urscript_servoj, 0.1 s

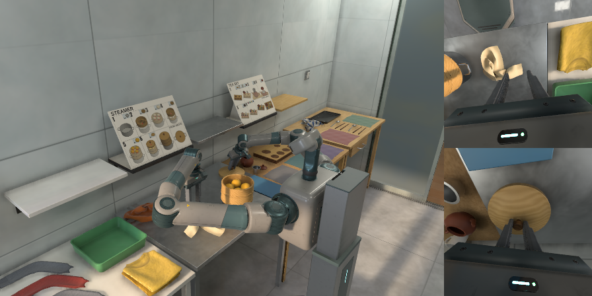R joints 97 44 -104 83 75 -66 56, 796 -358 58, 42 -9 -90, 22 98 0, 27. L joints 102 54 -80 118 -74 103 -110, 500 278 198, -1 0 -100, -4 100 0, 50. Torso joints 591. Base. Camera -549 1257 1126, 61 -68 -40, -74 -67 1
servoj([1.6898, 0.7642, -1.8085, 1.4400, 1.3064, -1.1574, 0.9829]) # right
rq_move(202) # right
servoj([1.7850, 0.9370, -1.4019, 2.0675, -1.2886, 1.8063, -1.9217]) # left
rq_move(156) # left
set_torso([0.591])
set_base([0.000, 0.000, 0.0000])

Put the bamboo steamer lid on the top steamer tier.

servoj([1.7245, 0.7757, -1.8118, 1.4686, 1.3261, -1.1909, 0.9848]) # right
rq_move(255) # right
servoj([1.7860, 0.9381, -1.4012, 2.0692, -1.2876, 1.8065, -1.9209]) # left
set_base([0.000, 0.000, -0.0002])
